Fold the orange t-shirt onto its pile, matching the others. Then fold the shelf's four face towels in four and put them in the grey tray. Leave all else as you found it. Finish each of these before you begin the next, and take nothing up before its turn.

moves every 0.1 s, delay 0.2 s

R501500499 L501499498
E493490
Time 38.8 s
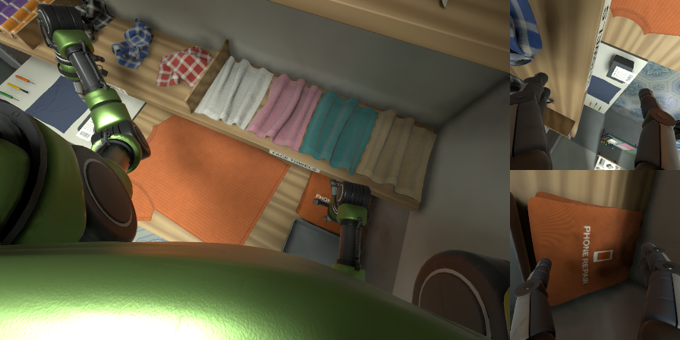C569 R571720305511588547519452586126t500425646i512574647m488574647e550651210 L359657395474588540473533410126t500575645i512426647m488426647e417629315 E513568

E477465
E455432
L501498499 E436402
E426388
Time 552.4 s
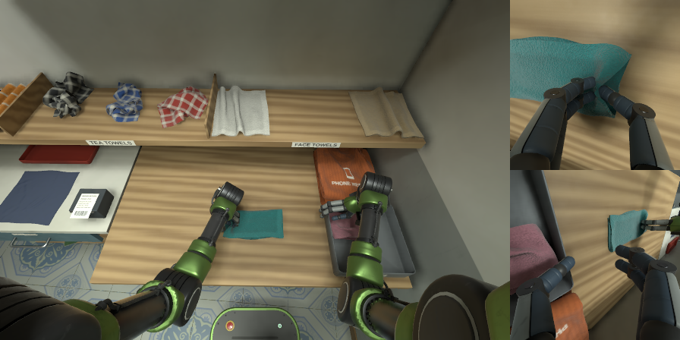C555 R571707344437578500422437501059t500461646i512537646m488537646e563653263 L475732347524597500403524501003t500513644i512493647m488494646e453652267 E500554

L497498499500500503500t500528502i500468500m500469500
L497498500500500503500t500515501i500482500m500482500
L497498499500500503500i500492499m500492499
L498498499500500503500t500499500m500499500
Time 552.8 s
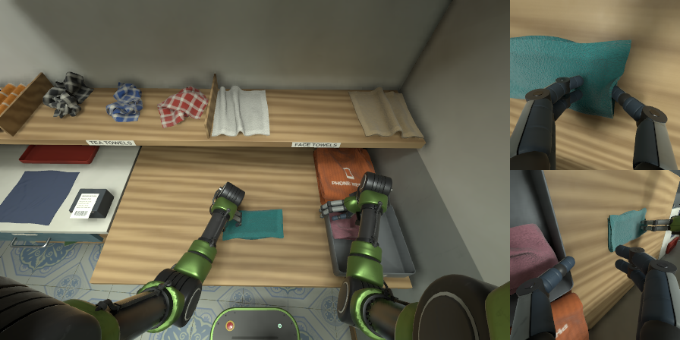C555 R571707344437578500422437501059t500461646i512537646m488537646e563653263 L474732347521598500402521500054t500537646i512466647m488466647e453652267 E500554

L498497499500500503500
L498497499500500503500
L497497499500500503500
L497498499500500503500
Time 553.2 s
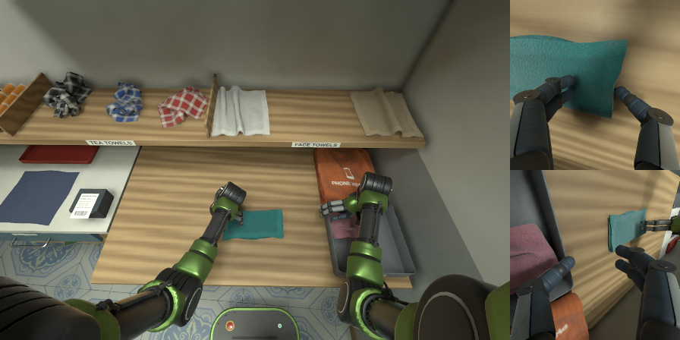C555 R571707344437578500422437501059t500461646i512537646m488537646e563653263 L474731347518598500402518500059t500538646i512463646m488462647e453652267 E500554

L497498499500500503500
L497498499500500503500
L497497499500500503500
L498497499500500503500
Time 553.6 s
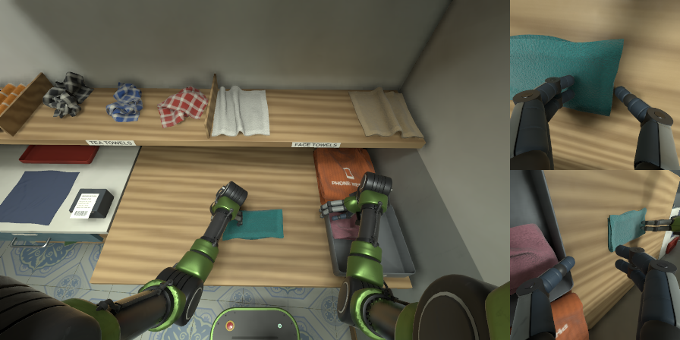C555 R571707344437578500422437501059t500461646i512537646m488537646e563653263 L473731347515599500401515500058t500538646i512463646m488462647e454652268 E500554

L499497499500500503500
L499497499500500503500
L500497499500500503500
L500496499500500503500
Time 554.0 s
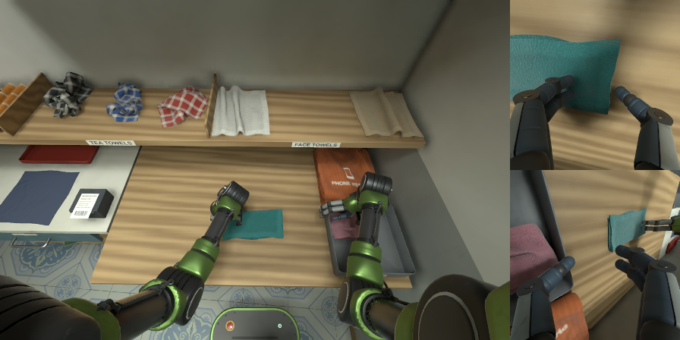C555 R571707344437578500422437501059t500461646i512537646m488537646e563653263 L472730347511599500401511500058t500538646i512463646m488462647e454652268 E500554

L501497499
hold
L500499500
hold
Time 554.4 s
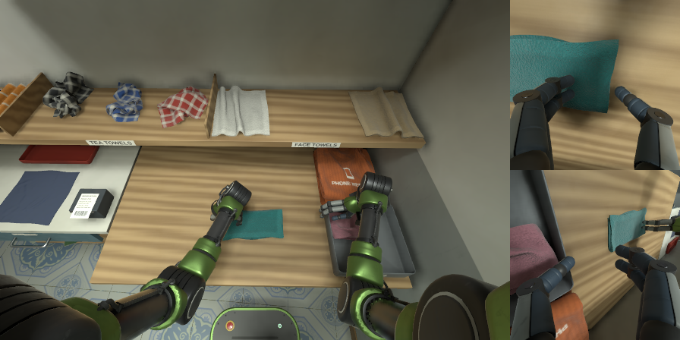C555 R571707344437578500422437501059t500461646i512537646m488537646e563653263 L472729347508600500400508500058t500538646i512463646m488462647e455651268 E500554

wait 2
L500502499t500503500i500498500m500498500
L500505499500500501500
L500507499
L500508499
